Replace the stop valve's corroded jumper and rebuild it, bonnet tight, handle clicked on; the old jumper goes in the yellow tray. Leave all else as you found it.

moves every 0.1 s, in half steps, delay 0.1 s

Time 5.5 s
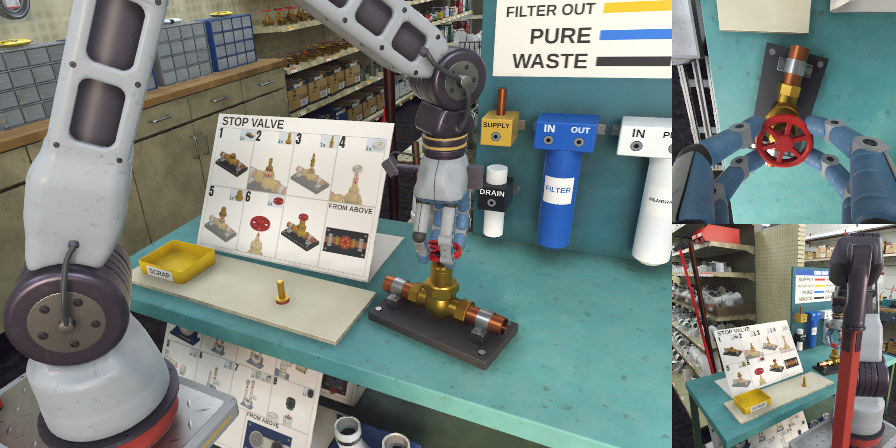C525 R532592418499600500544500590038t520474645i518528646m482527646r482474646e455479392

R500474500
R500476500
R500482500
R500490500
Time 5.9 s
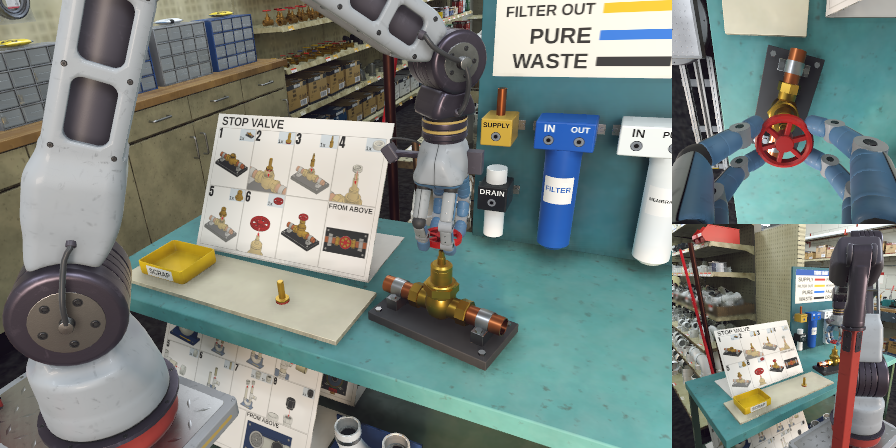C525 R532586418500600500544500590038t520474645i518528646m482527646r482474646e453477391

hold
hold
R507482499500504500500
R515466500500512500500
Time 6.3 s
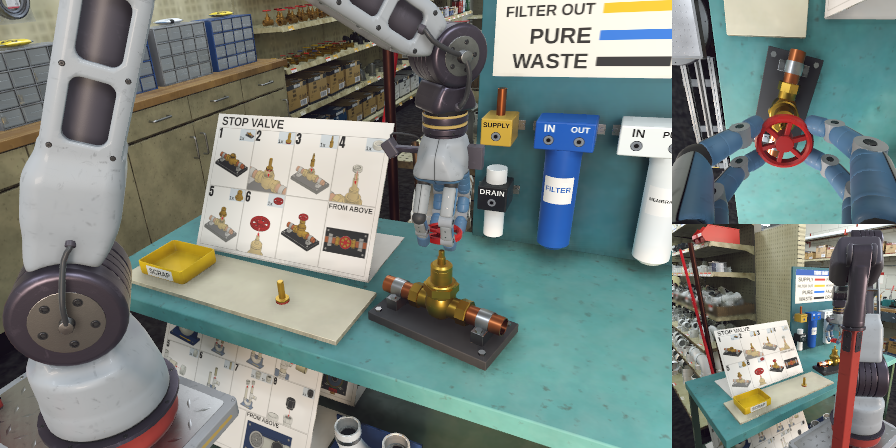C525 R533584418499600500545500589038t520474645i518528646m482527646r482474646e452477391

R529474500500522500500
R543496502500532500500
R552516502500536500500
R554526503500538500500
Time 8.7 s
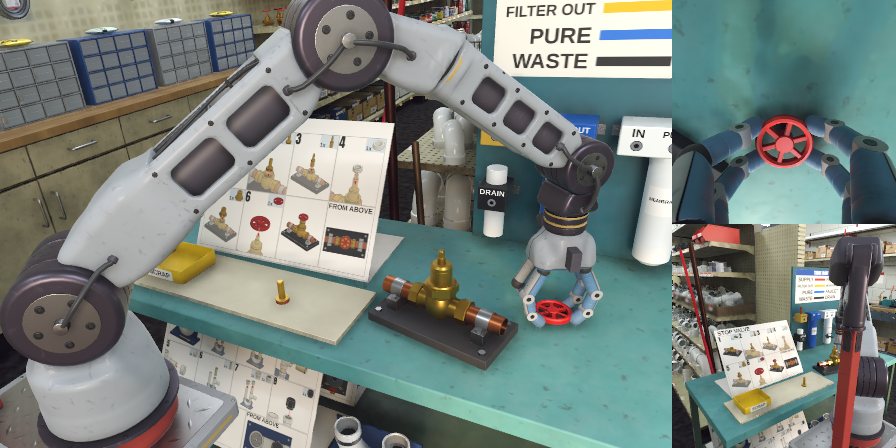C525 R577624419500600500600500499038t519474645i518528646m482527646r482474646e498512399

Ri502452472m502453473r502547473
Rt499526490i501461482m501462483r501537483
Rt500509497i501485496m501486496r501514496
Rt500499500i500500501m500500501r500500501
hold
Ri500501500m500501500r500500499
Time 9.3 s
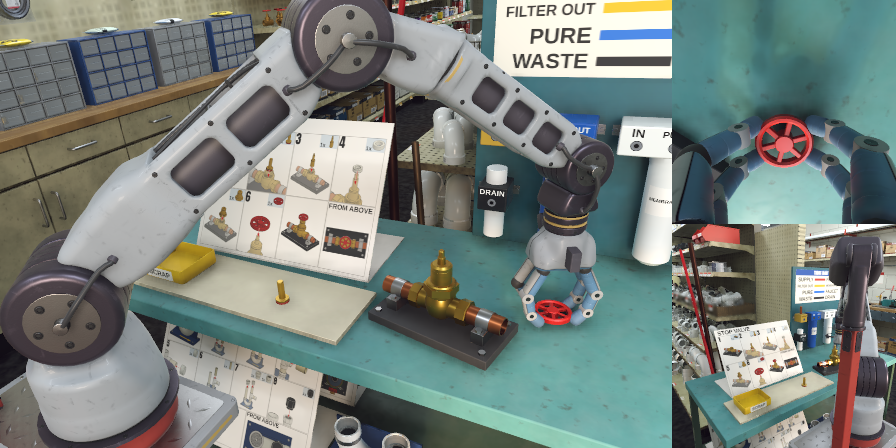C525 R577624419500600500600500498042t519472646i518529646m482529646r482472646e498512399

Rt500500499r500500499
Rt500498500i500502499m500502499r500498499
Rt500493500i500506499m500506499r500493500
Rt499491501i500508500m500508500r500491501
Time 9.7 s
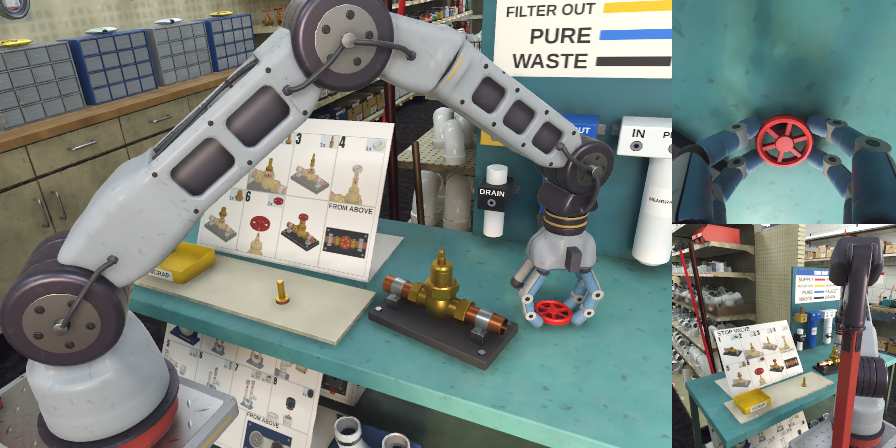C525 R577624419500600500600500498045t519470645i518531646m482530646r482470646e498512399

Rt499493501i500506501r500493501
Rt499498501i500502501m500503501r500497501
hold
R500496500
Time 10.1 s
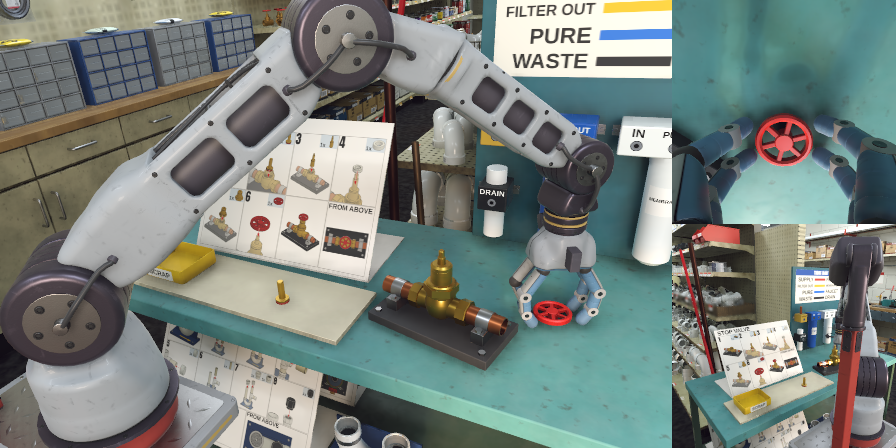C525 R577624419500600500600500498059t518463647i518537647m482537647r482463647e498512399

R500480500
R498460499
R485436500500510500500
R474424499500522500500
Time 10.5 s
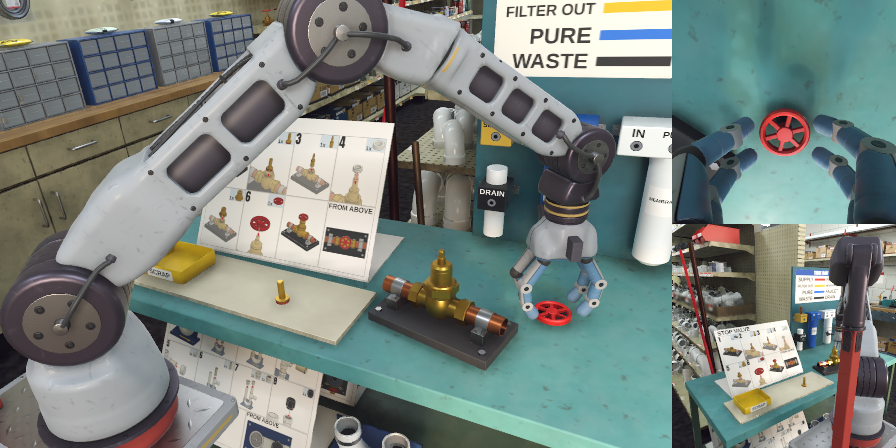C525 R576618419500600500600500498058t518463647i518537647m482537647r482463647e496510399

R461428499500530500500
R456442499500536500500
R453450498500538500500
R453456498499538502500
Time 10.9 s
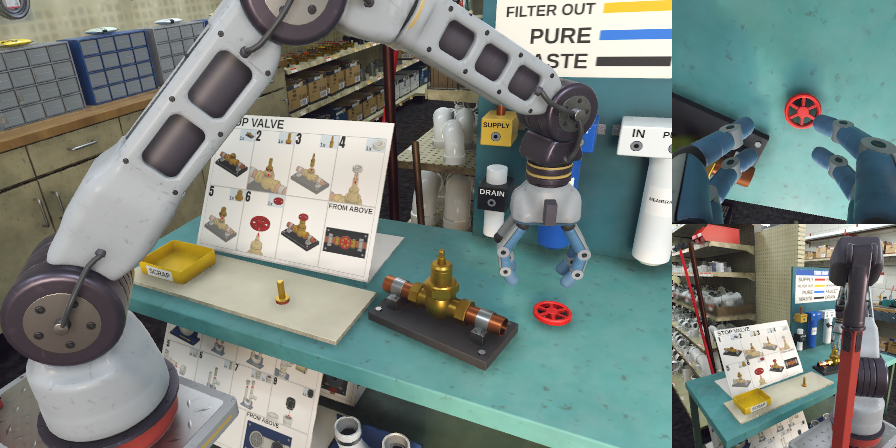C525 R568604419501600500597500474058t518463647i518537647m482537647r482463647e486499397

R452460500499538502500
R452462500500538500500
R453462498500538500500
R453462498499538502500
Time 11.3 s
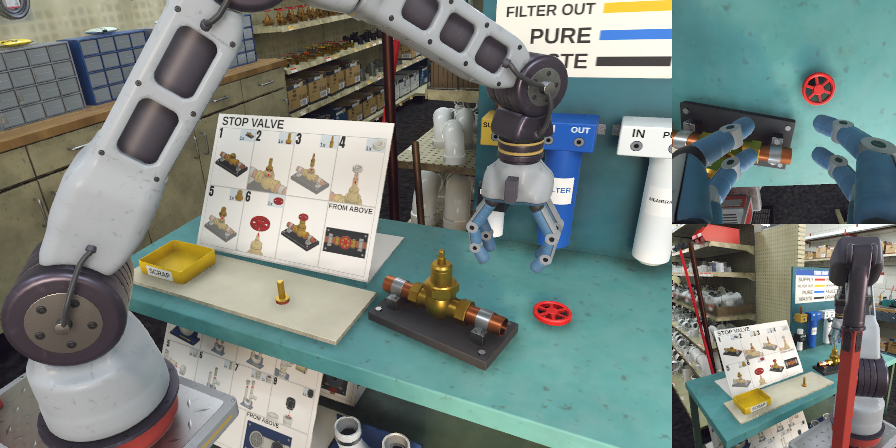C525 R556594418501600500583499445058t518463647i518537647m482537647r482463647e473489395

R453464498501538503500
R453462498502536501500
R454462499500536500500
R454464499499538502500
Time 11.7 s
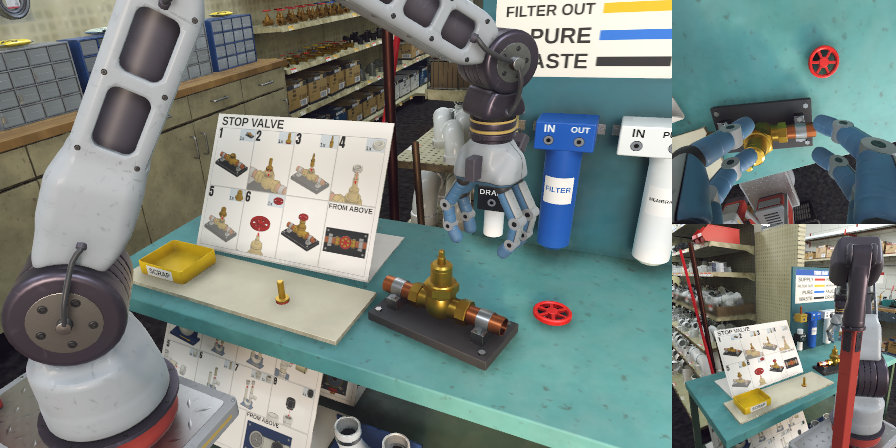C525 R547587418500600500567500426058t518463647i518537647m482537647r482463647e466484393

R453470498499538502500
R453480498500538500500
R454500499500536500500
R461522499499532502500
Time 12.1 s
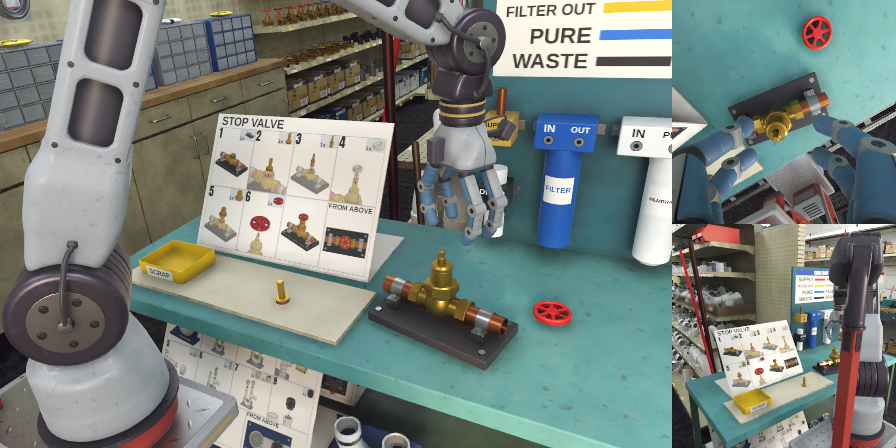C525 R537581418501600500544500410058t518463647i518537647m482537647r482463647e455478391

R476548500500520500500
R489566499500510500500
R497574501
R500572500
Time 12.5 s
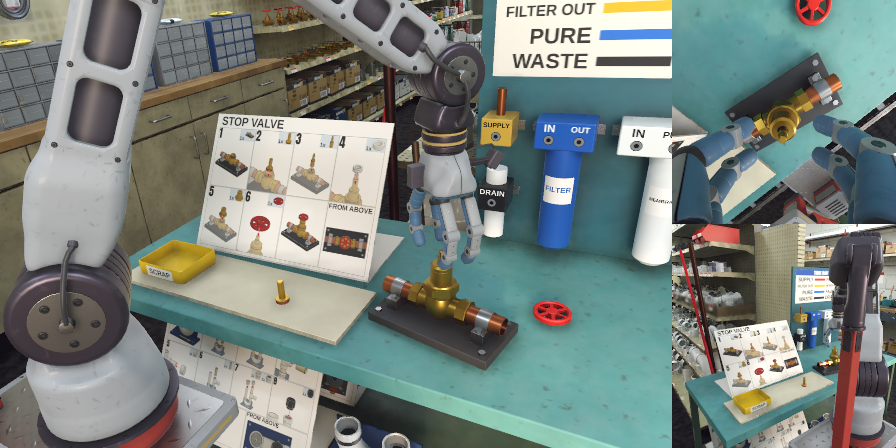C525 R533592418500600500531500405058t518463647i518537647m482537647r482463647e455478392

R500560500
R500546500
R500534500
R500524500
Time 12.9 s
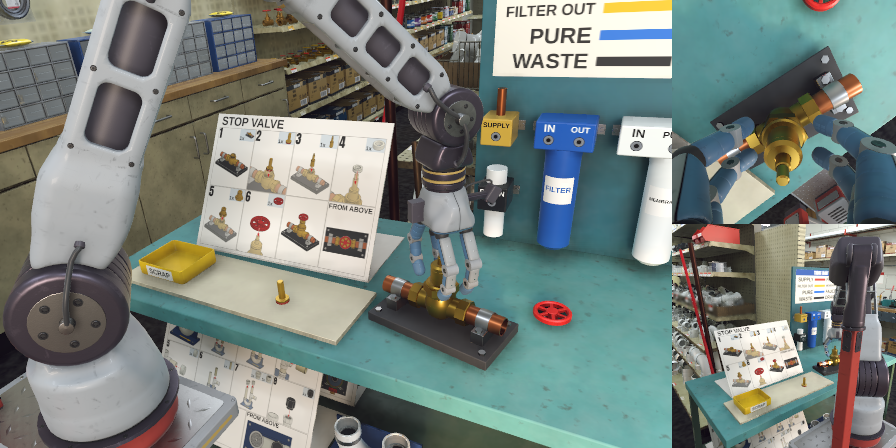C525 R532605418500600500531500405058t518463647i518537647m482537647r482463647e462482394

R500512500
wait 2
Rt500502500i500498500m500498500r500502500
R497500501t500505500i500495500m500495500r500506500
Rt500509500i500491500m500491500r500509500
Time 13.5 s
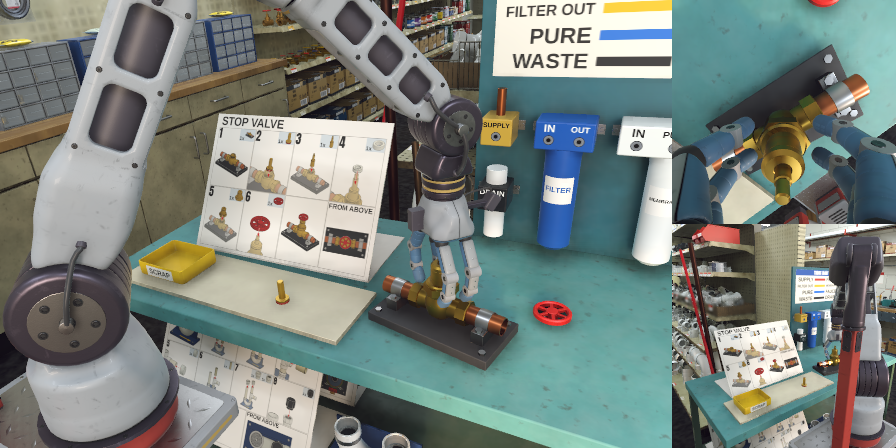C525 R532607418500600500531500405056t518464647i518536647m482536647r482464647e463482395

Rt500511500i500489500m500489500r500511500
Rt500511500i500488500m500488500r500512500
Rt500502499i500498499m500498499r500503499
Rt500510497i500485495m500485495r500515495
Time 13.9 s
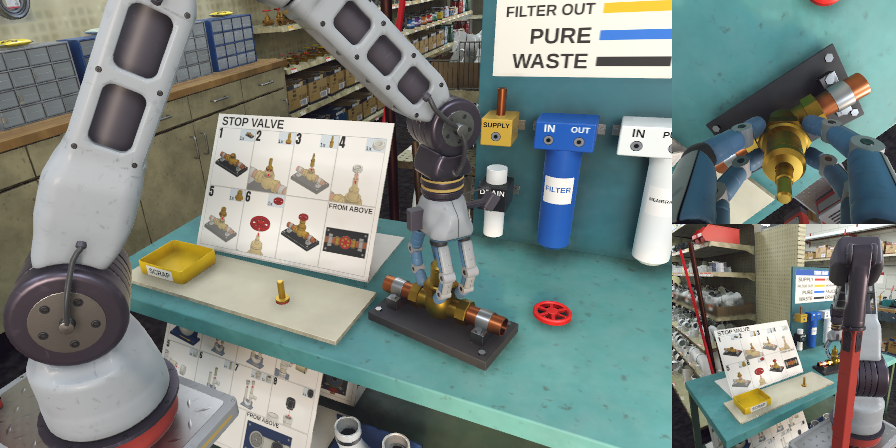C525 R532607418500600500531500405034t518476647i518525647m482525647r482476647e463482395

Rt500521492i500471488m500472488r500528488
Rt500527489i500463483m500464483r500536483
Rt500525489m500466484
Ri500466484r500533484
R500498500500498500500t500527487i500462480m500463481r500537480
R501498498500492500500t500530485i500458476m500459477r500541476
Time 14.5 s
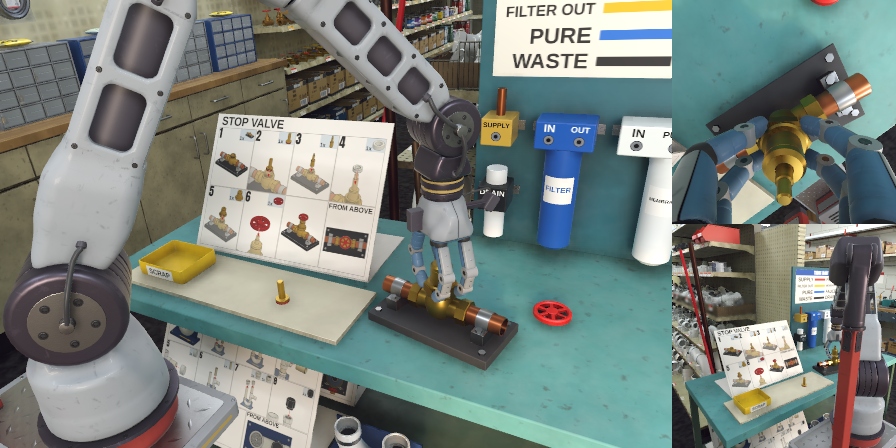C525 R532607418500600500532500405029t519478646i518523646m482522645r482479645e463482395

R503498499500482500500r500540477
R503498499500462500500t499525489i500464482m500466483r500536482
R503498499500442500500t499528486i500459478m500462479r500540478
R503498499500418500500t499531484i500456474m500458475r500544474
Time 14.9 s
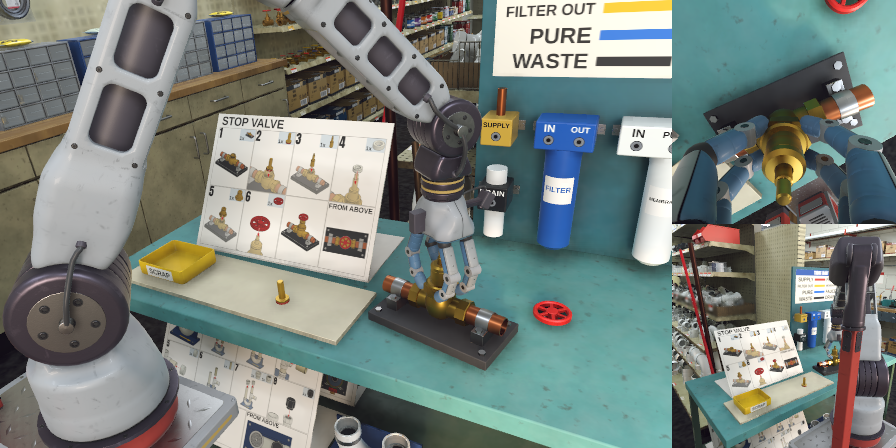C525 R532607418500600500555500417028t520479645i518523645m482521645r482478646e463482395

R503498499500400500500t499533483i500454472m500456473r500545472
R502498501500392500500t499533482
R502498501500392500500
R502498501500392500500
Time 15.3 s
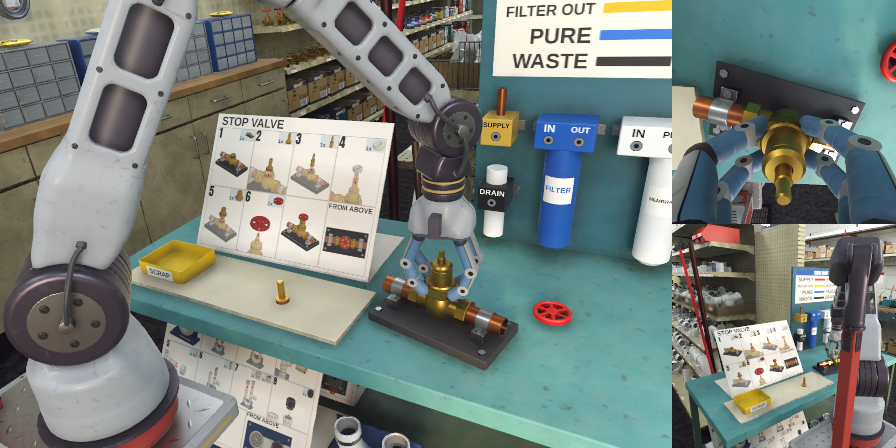C525 R532607418500600500595500468028t520479645i518522645m482521645r482479645e463482395

R502496501501392498500
R502496501501394498500
R502498501500394500500
R502498501500392500500
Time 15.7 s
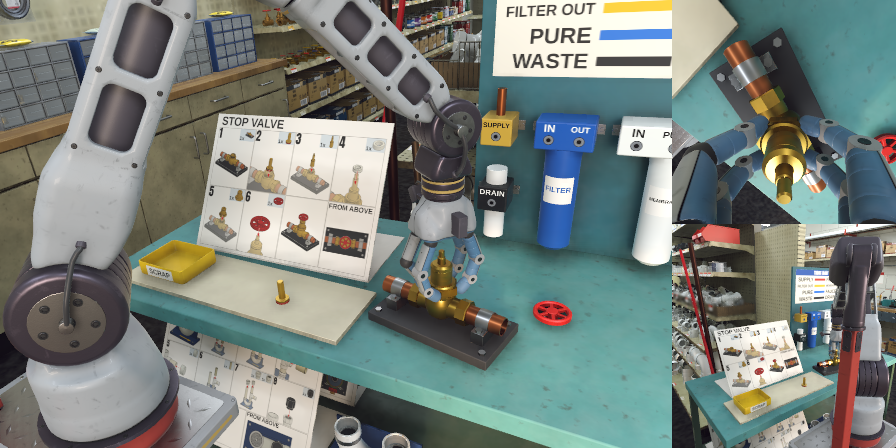C525 R532607418500600500589500545028t520479645i518522645m482521645r482479645e463482395

R500496500500392500500
R500496500498394499500
R500498500498394499500
R500498500500394500500
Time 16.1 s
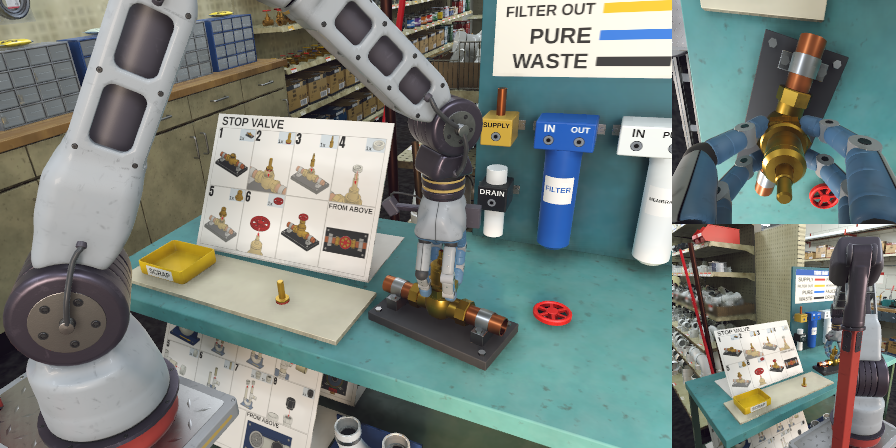C525 R532607418500600500530500595028t520479645i518522645m482521645r482479645e463482395

R500496500500394500500
R500496500500394500500
R500498500500394500500
R500496500500394500500
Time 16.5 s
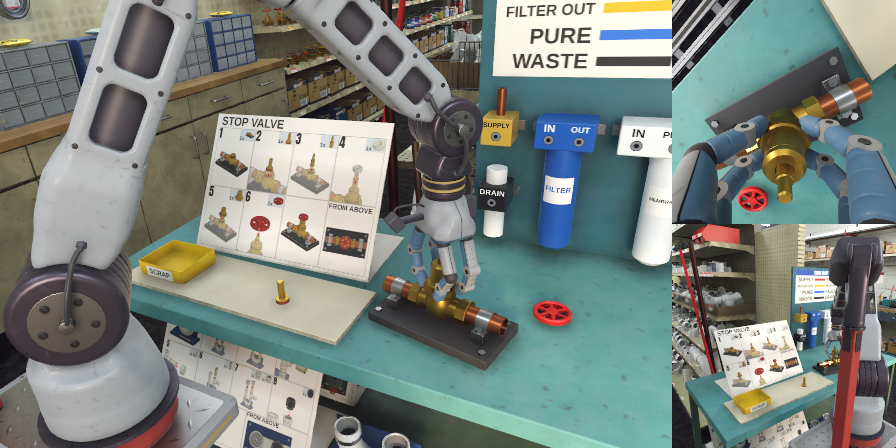C525 R532607418500600500453500588028t520479645i518522645m482521645r482479645e463482395

R498496499500392500500
R498496499501392498500t498532483i501454472m501456473r501545473
R498496499501396498500i501454472m501456473r501545473
R500496500498410499500i501454472m501456473r501545473
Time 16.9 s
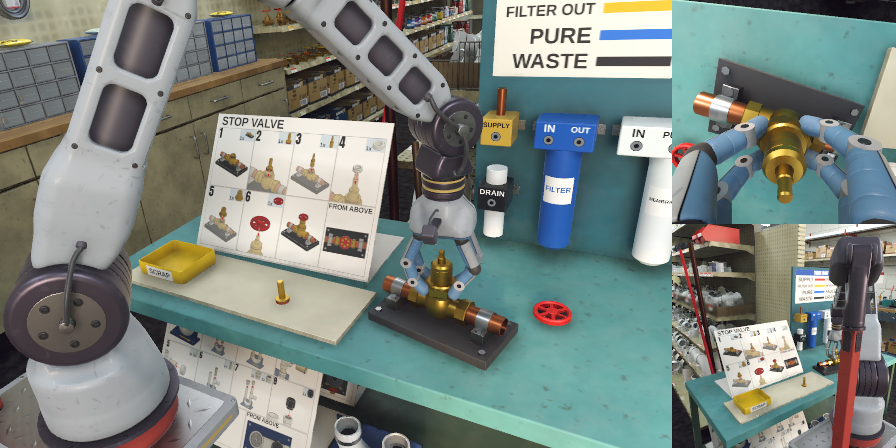C525 R532607418500600500402500520028t519479645i518522645m482521645r482479645e463482395

R500498500498430499500i501454472m501456473r501545473
R501498498500460500500t499530485i501457475m501458476r501542476
Rt499525489i502464482m502465483r502535483
Ri502464482m502465483r502535483
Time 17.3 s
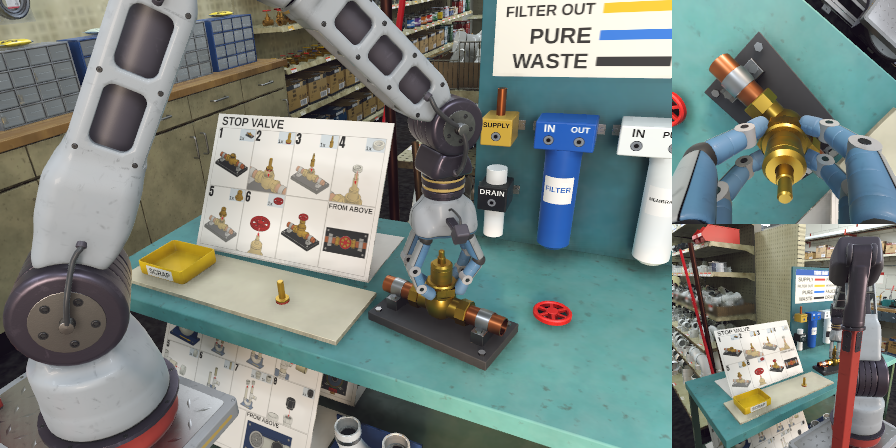C525 R532607418500600500401500486028t519479645i518522645m482522645r482479645e463482395

Rt499528486i502460478m502461478r502539478
Rt499523490i501466484m501467484r501533484
Rt500508497i501488496m501488496r501512496
Rt500499500i500500501m500500501r500500501
Ri500501500r500499500
Rt500499500m500501500
Ri500500499r500500499
R498500499t500498500i500502500m500502499r500498500
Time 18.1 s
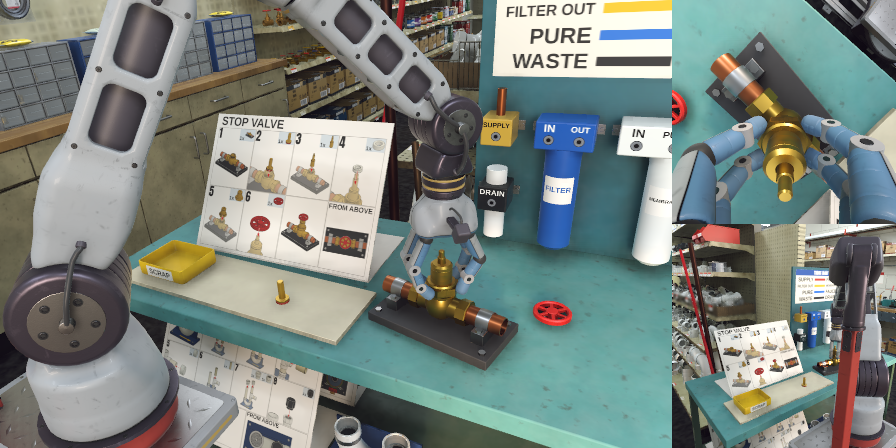C525 R532606418500600500401500486034t519476646i518525646m482525646r482476646e463482395

Rt500493500i500506500m500506499r500492500
Rt499490500i500508500m500509500r500489500
Rt500493500r500491500
Rt500497501m500504501r500496501
Ri500501501
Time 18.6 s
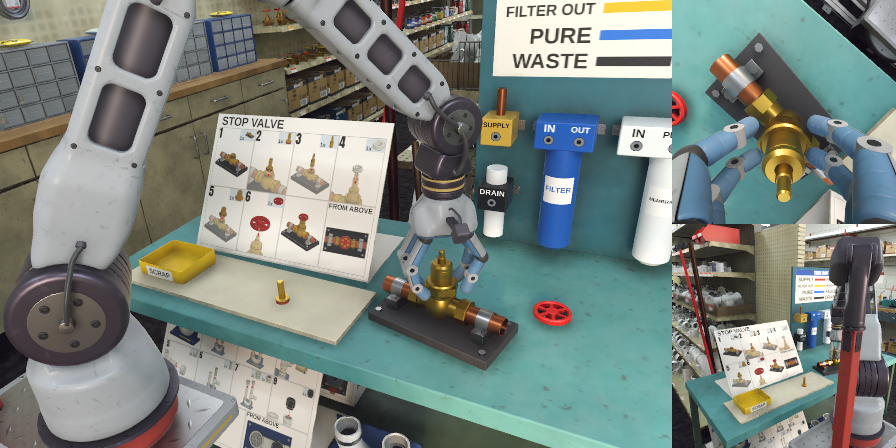C525 R532606418500600500401500487049t518467646i518532646m482532646r482467646e463482395

R500500500500504500500r500501500
R500500500500524500500
R500500500500548500500
R500500500500576500500
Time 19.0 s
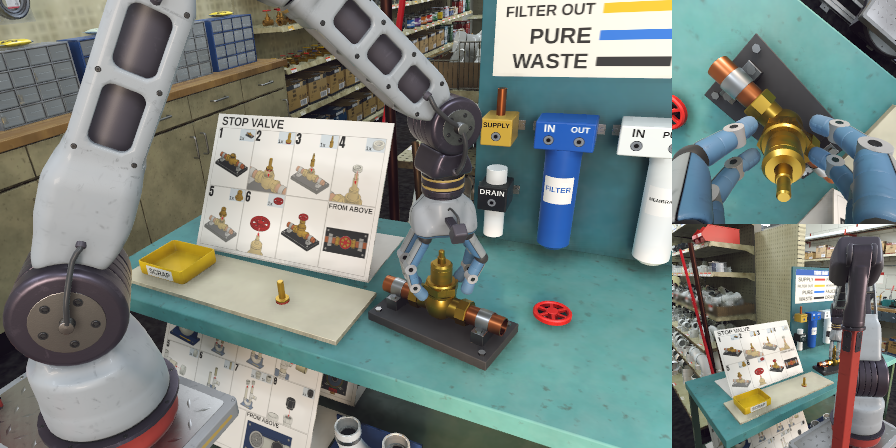C525 R532606418500600500400500499050t519467647i518533647m482533647r482467647e463482395

R500500500500598500500
R500500500500608500500
R500500500500612500500
R500500500500612500500
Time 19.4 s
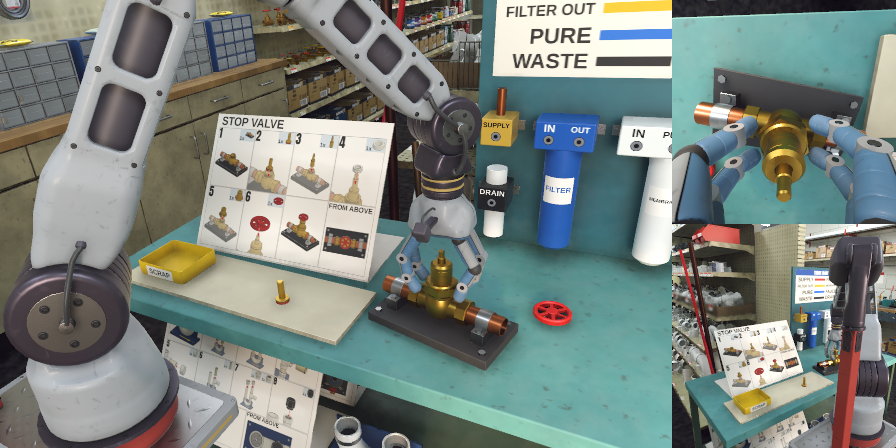C525 R532606418500600500418500557050t519467647i518533647m482533647r482467646e463482395

R500500500500612500500
R502500501502612501500
R502500501502610501500
R500500500500610500500
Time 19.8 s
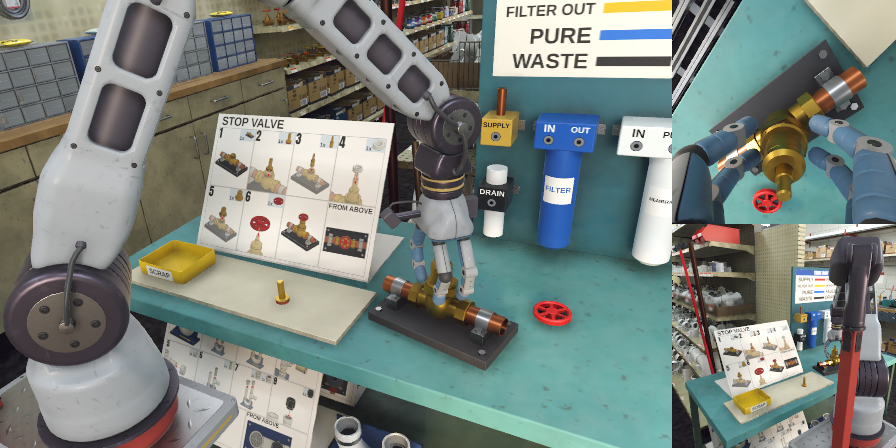C525 R532606418500600500488500599050t519467647i518533647m482533647r482467646e463482395

R500500500500612500500
R500500500500612500500
R500500500500612500500
R500500500500610500500
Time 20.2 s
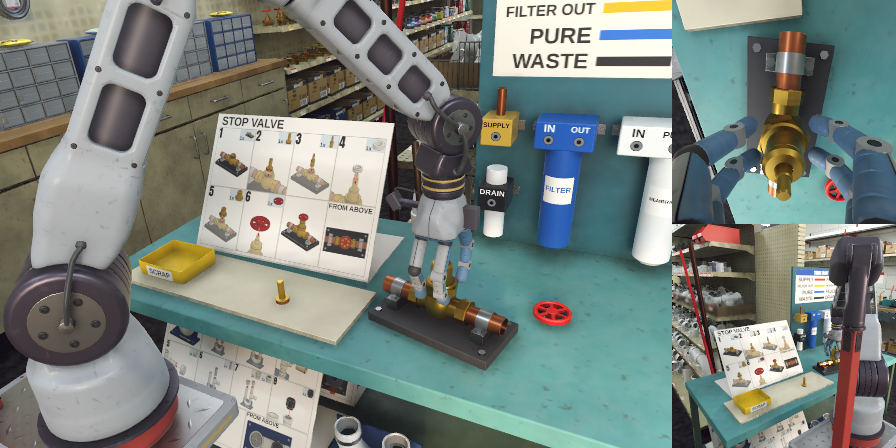C525 R532606418500600500565500576050t519467647i518533647m482533647r482467646e463482395

R500500500500610500500
R500500500500612500500
R500500500500612500500
R500500500502612501500
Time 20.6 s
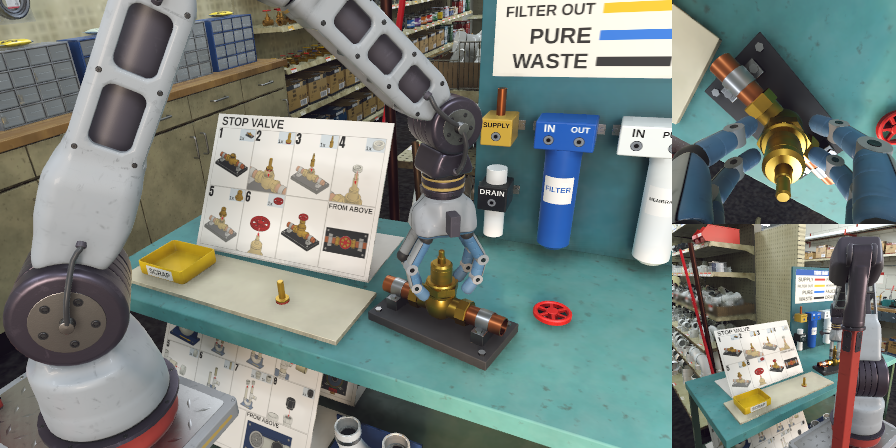C525 R532606418500600500600500493050t519467647i518533647m482533647r482467646e463482395

R500500500502608501500
R500500500500592500500
R500500500498570499500
R500500500500540500500
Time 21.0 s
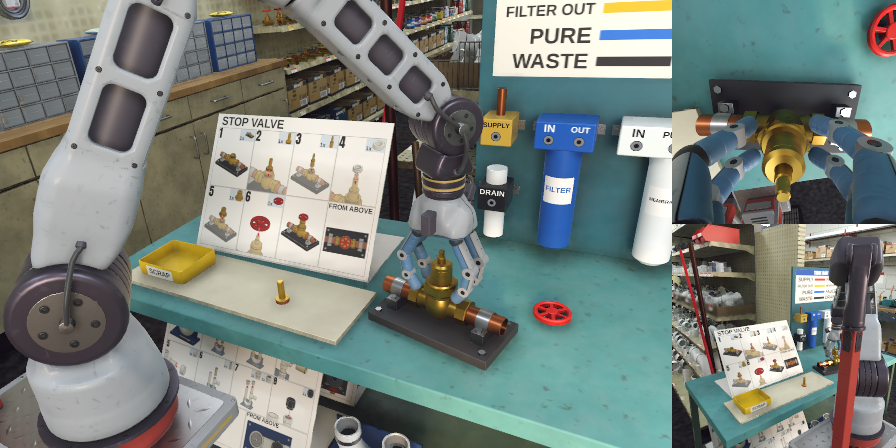C525 R532606418500600500574500433050t519467647i518533647m482533647r482467646e463482395

hold
hold
hold
Rt500504500i500496500m500497500r500503500
Rt500507500i500492500m500493500r500507500
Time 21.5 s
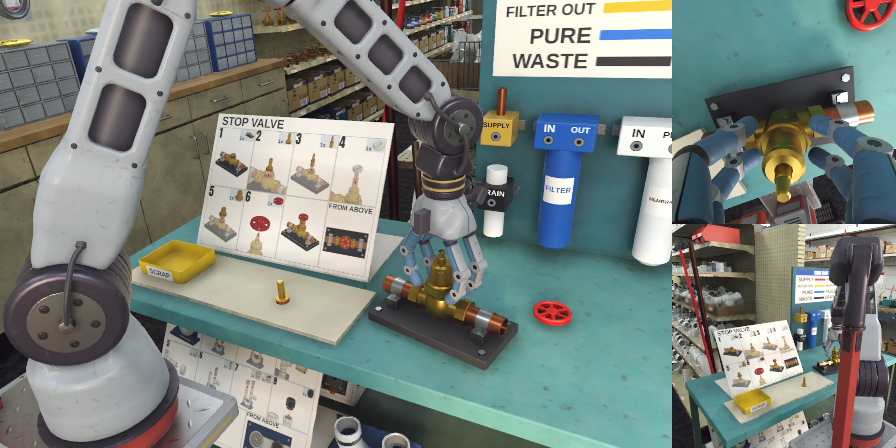C525 R532606418500600500561500421050t519467647i518533647m482533647r482467646e463482395

Rt500510500i500489500m500490500r500510500
Rt500511500i500489500m500488500r500512500
Rt500510497i500487496m500487497r500512497
Rt500521491i500470486m500471488r500529488
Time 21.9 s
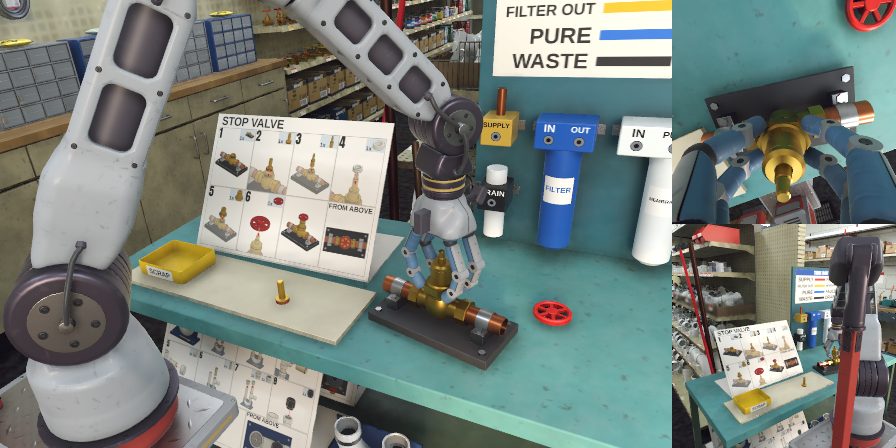C525 R532606418500600500561500421032t519476647i518524647m482525647r482475647e463482395

Rt500532482i500455472m500456474r500544474
Rt499534481i500453470m500454471r500546471
R500498500500486500500
R500496500500460500500r500545472
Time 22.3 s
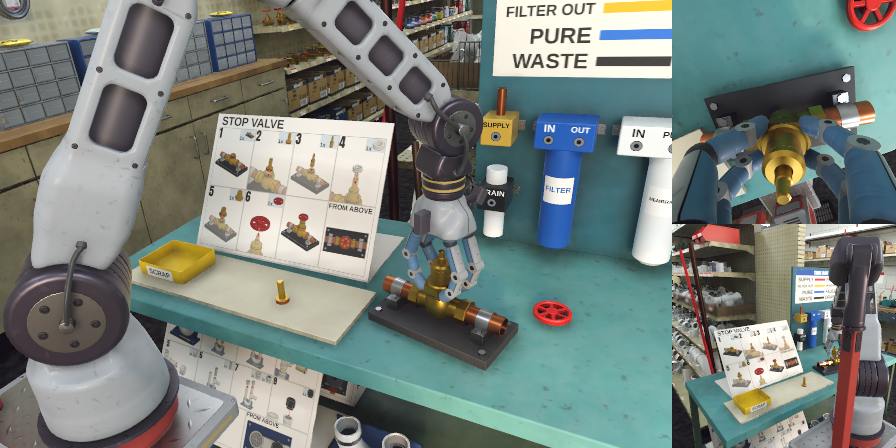C525 R532607418500600500562500422027t519479645i518522646m482522646r482478645e463482395

R500496500501432498500
R500496500501408498500
R501496498500394500500
R500496500498390499500
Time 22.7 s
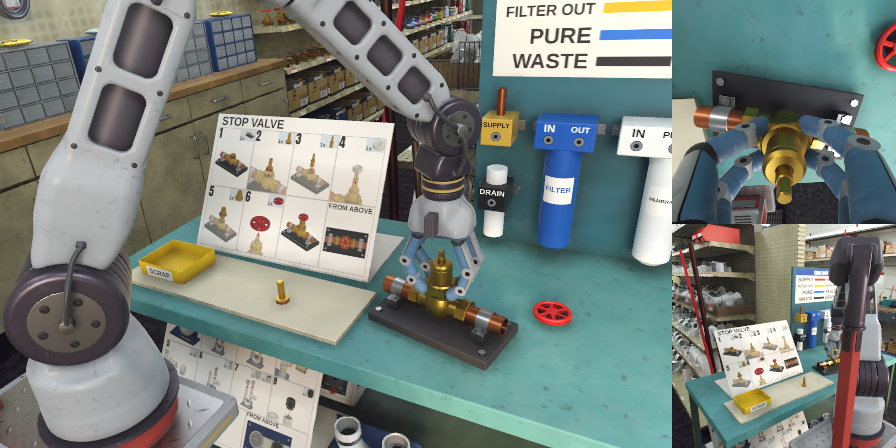C525 R532607418500600500590500457027t519479645i518522646m482522646r482478645e463482395

R500496500500390500500
R500496500500390500500
R501496498500390500500
R501496498500390500500
